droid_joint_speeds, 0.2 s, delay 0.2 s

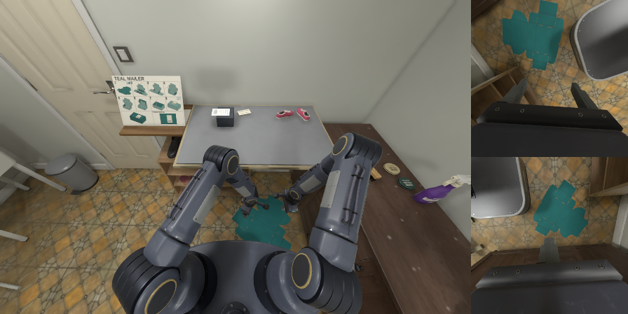R joints 17 61 -8 108 -61 8 -51, 391 -272 722, 2 8 -100, 100 0 2, 0. L joints -30 88 -2 86 -53 19 -38, 401 -81 685, 6 -4 -100, -86 50 -7, 90. Torso joints 578. Base. Head 0 50. Camera 51 -3 1587, 64 0 -77, 0 -100 0

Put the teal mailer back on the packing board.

[0.05, -0.01, 0.05, -0.01, -0.01, 0.04, -0.04, 1.00, 0.00, 0.00, 0.00, 0.00, 0.00, 0.00, 0.00, 0.18, -0.001, 0.000, 0.000, 0.00, 0.00, 0.00]
